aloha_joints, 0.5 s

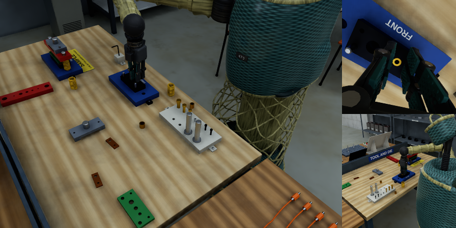R joints 94 66 91 130 -86 -93 -130, 561 -272 899, 1 0 -100, -23 97 -1, 21. Torso joints 542. Base. Camera 1162 624 1632, -50 -56 -67, -75 66 1
[1.639, 1.156, 1.587, 2.262, -1.509, -1.615, -2.263, 0.19, 0.542, 0.000, 0.000, 0.000]

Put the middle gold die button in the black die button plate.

[1.660, 1.027, 1.629, 2.332, -1.450, -1.635, -1.836, 0.19, 0.544, 0.000, 0.000, 0.000]
